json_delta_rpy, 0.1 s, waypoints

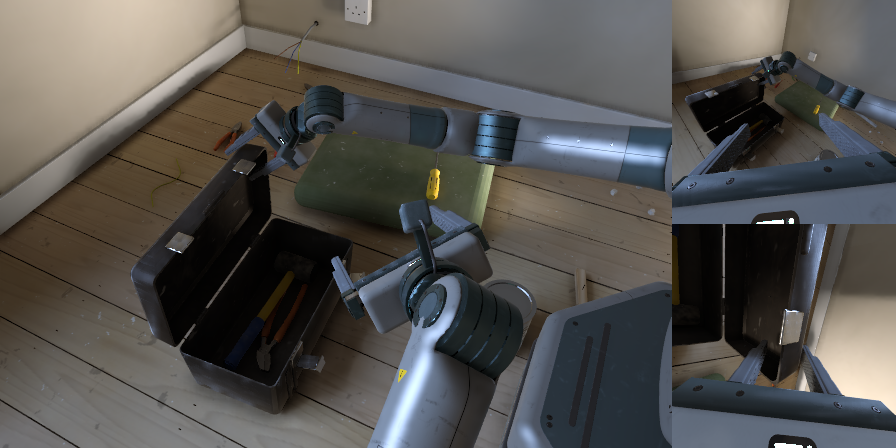R 937 -174 303, 74 5 -67, 67 5 74, 61. L 501 98 517, 53 -68 -50, -63 -71 31, 128. Camera 337 553 1023, 33 -63 -70, -89 -46 -1

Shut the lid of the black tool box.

{"right": {"position": {"x": -67.3, "y": -6.1, "z": 5.0}, "rotation": {"roll": -0.2, "pitch": 2.0, "yaw": 0.2}, "grip": 0.46}, "left": {"position": {"x": 0.8, "y": 0.1, "z": -0.5}, "rotation": {"roll": 0.1, "pitch": 0.0, "yaw": 0.0}}}
